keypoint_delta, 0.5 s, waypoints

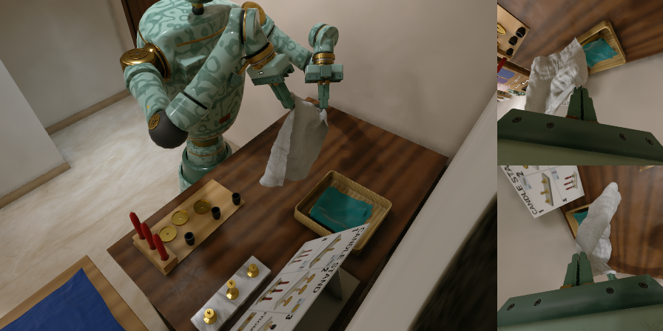R 89 460 663, 50 85 -17, -57 47 67, 2. L 223 578 820, 0 73 -68, 100 -3 -3, 2. Base. Camera 897, -2 72 69, 100 2 0

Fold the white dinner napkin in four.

R510468519496496478490503481 L495557486460471472452469482 B500500500
